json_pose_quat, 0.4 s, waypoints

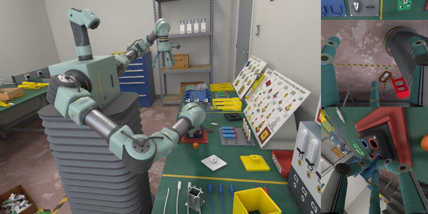R 474 69 69, -10 76 -64, -82 -42 -38, 16, tips 0 -18 147, 12 6 145, -13 9 146. L 304 450 315, 0 0 -100, 50 -87 0, 142, tips 0 82 147, 71 -41 147, -71 -41 147. Base. Camera 527 -807 532, -20 91 -37, 98 19 -8
{"right": {"position": [0.474, 0.069, 0.069], "rotation": [0.354, -0.809, 0.404, 0.238], "gripper": 0.016, "thumb": [0.000, -0.018, 0.147], "index": [0.012, 0.006, 0.145], "middle": [-0.013, 0.009, 0.146]}, "left": {"position": [0.304, 0.450, 0.315], "rotation": [0.001, 0.966, 0.259, 0.001], "gripper": 0.142, "thumb": [0.000, 0.082, 0.147], "index": [0.071, -0.041, 0.147], "middle": [-0.071, -0.041, 0.147]}, "base": [0.000, 0.000, 0.000]}

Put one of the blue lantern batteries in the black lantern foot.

{"right": {"position": [0.475, 0.070, 0.059], "rotation": [0.345, -0.808, 0.409, 0.246], "gripper": 0.000, "thumb": [0.000, -0.014, 0.145], "middle": [-0.010, 0.004, 0.143]}, "left": {"rotation": [0.000, 0.966, 0.259, 0.001]}}
